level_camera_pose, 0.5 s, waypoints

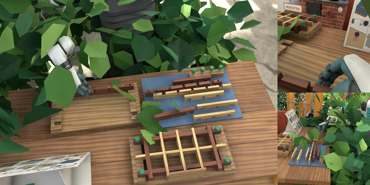R -275 1101 734, 54 84 -1, 15 -10 -98, 11, tips 15 33 124, 24 59 125, 7 58 125, -10 42 56, -22 42 51. Base. Camera 1172, -3 84 54, 100 4 0
R431775434554584499515490402011t500500500i500500500m500500500r500500500l500500500 B500500500

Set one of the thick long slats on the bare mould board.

R431776434555583505513498401000t502517494i498492497m499492497l501500500
